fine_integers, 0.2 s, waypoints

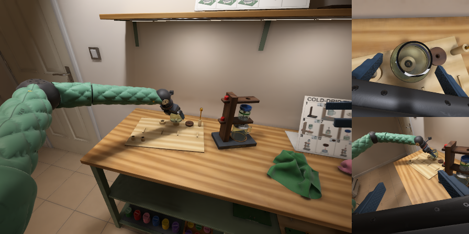R 600 -247 400, 24 93 -28, 96 -26 -7, 110. L 963 315 89, 55 -15 -82, -26 -97 0, 110. Camera 147 29 595, 81 28 -52, 32 -95 0
59981,-24662,39999,-16531,-11970,-11707,11000,96282,31469,8906,28979,-3821,9117,11000

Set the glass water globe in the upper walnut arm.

60003,-24655,40000,-16532,-11977,-11716,11000,97296,31184,7477,28976,-3808,9146,11000
